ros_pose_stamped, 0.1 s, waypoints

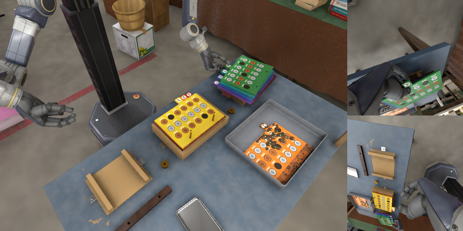R 536 -352 213, 49 85 -20, -10 -18 -98, 19, tips 15 30 124, 24 64 125, 6 64 125, -10 40 66, -22 40 59. L 603 350 58, 92 39 -10, 9 3 100, 11, tips 15 -34 125, 24 -61 126, 6 -60 125, -10 -40 66, -21 -39 59. Base. Camera 1064 -380 727, -47 40 -79, 66 75 -2
right_pose: {position: {x: 0.5356, y: -0.3522, z: 0.2132}, orientation: {x: -0.750, y: 0.199, z: -0.162, w: 0.610}}
right_gripper: {position: 0.0190}
right_thumb: {thumb_x: 0.0150, thumb_y: 0.0296, thumb_z: 0.1239}
right_index: {index_x: 0.0239, index_y: 0.0637, index_z: 0.1254}
right_middle: {middle_x: 0.0062, middle_y: 0.0636, middle_z: 0.1254}
right_ring: {ring_x: -0.0098, ring_y: 0.0401, ring_z: 0.0661}
right_little: {little_x: -0.0218, little_y: 0.0396, little_z: 0.0590}
left_pose: {position: {x: 0.6027, y: 0.3504, z: 0.0583}, orientation: {x: 0.409, y: 0.617, z: 0.562, w: 0.369}}
left_gripper: {position: 0.0114}
left_thumb: {thumb_x: 0.0151, thumb_y: -0.0343, thumb_z: 0.1248}
left_index: {index_x: 0.0241, index_y: -0.0608, index_z: 0.1260}
left_middle: {middle_x: 0.0064, middle_y: -0.0605, middle_z: 0.1255}
left_ring: {ring_x: -0.0099, ring_y: -0.0404, ring_z: 0.0656}
left_little: {little_x: -0.0210, little_y: -0.0392, little_z: 0.0595}
base: {forward: 0.0000, left: 0.0000, turn_left: 0.000}

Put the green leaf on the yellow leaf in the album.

right_pose: {position: {x: 0.5357, y: -0.3526, z: 0.2131}, orientation: {x: -0.750, y: 0.199, z: -0.162, w: 0.610}}
right_gripper: {position: 0.0191}
right_thumb: {thumb_x: 0.0152, thumb_y: 0.0295, thumb_z: 0.1239}
right_index: {index_x: 0.0242, index_y: 0.0645, index_z: 0.1255}
right_middle: {middle_x: 0.0065, middle_y: 0.0638, middle_z: 0.1245}
right_ring: {ring_x: -0.0098, ring_y: 0.0400, ring_z: 0.0661}
right_little: {little_x: -0.0216, little_y: 0.0396, little_z: 0.0591}
left_pose: {position: {x: 0.6026, y: 0.3507, z: 0.0583}, orientation: {x: 0.407, y: 0.610, z: 0.569, w: 0.371}}
left_gripper: {position: 0.0006}
left_thumb: {thumb_x: 0.0151, thumb_y: -0.0403, thumb_z: 0.1248}
left_index: {index_x: 0.0241, index_y: -0.0538, index_z: 0.1260}
left_middle: {middle_x: 0.0064, middle_y: -0.0589, middle_z: 0.1253}
left_ring: {ring_x: -0.0100, ring_y: -0.0412, ring_z: 0.0647}
left_little: {little_x: -0.0214, little_y: -0.0392, little_z: 0.0589}
base: {forward: 0.0000, left: -0.0001, turn_left: 0.000}
